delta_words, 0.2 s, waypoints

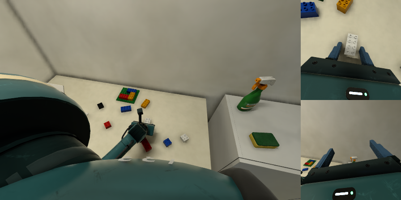R 431 20 150, 10 7 99, 95 -30 -8, 110. L -22 639 389, 15 75 65, 98 0 -22, 55. Base. Head 33 48. Camera 1400, 0 74 67, 100 0 0

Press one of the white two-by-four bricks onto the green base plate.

L right 0 tipaway 0 close 40 B500500500 E500500
